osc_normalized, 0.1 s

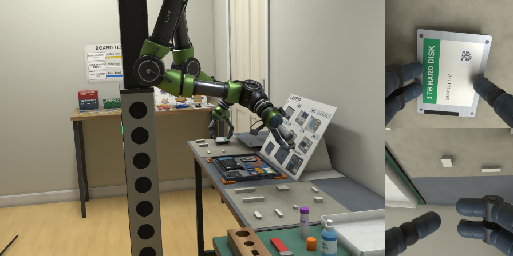R 350 -379 970, 49 -29 -82, 16 96 -24, 13, tips 0 -16 129, 12 15 131, -12 15 130. L 312 423 838, 1 0 -100, -99 11 -1, 50, tips 0 34 145, 12 -34 147, -12 -34 147. Base. Camera -183 -1628 1327, 16 97 -20, 98 -17 -4

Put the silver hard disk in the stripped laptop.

[0.002, 0.002, 0.000, 0.000, 0.000, 0.000, 0.79, 0.000, 0.000, 0.000, 0.000, 0.000, 0.000, 0.000, 0.000, 0.000, -0.010, -0.080, 0.049, 0.000, -0.002, 0.007, 0.44, 0.000, 0.000, 0.000, 0.000, 0.000, 0.000, 0.000, 0.000, 0.000, 0.000, 0.000, 0.000]
